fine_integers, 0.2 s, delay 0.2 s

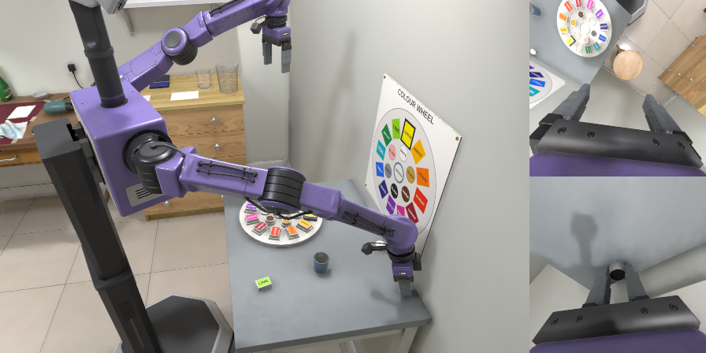R 563 -635 24, 18 -20 -96, 74 67 0, 29. L 587 22 468, 0 0 -100, 0 100 0, 94. Base. Camera -88 -954 864, 43 69 -59, 84 -55 -3
56307,-63515,2399,11674,26454,-1592,2884,58682,2211,46778,0,31412,0,9400,0,0,0

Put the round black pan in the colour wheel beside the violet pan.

55921,-61971,5594,11672,26452,-1593,2618,58690,2201,46774,-1,31414,1,9400,0,1,-1
